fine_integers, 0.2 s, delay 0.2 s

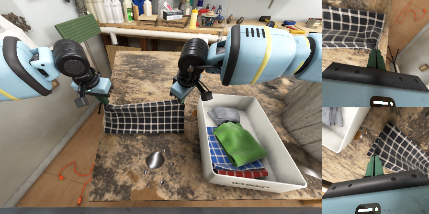R 545 -84 134, 24 0 -97, -71 68 -18, 2. L 537 226 136, 25 0 -97, 13 99 4, 2. Base. Head 0 47. Camera 186 0 479, 68 0 -73, 0 -100 0
54498,-8427,13390,-11721,26663,-1419,172,53665,22571,13556,1977,28854,271,177,0,0,0,-5,8211

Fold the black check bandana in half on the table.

57841,-8487,10880,-11639,26493,-1528,0,56821,22555,11031,2061,28692,266,0,-3,2,0,-5,8233
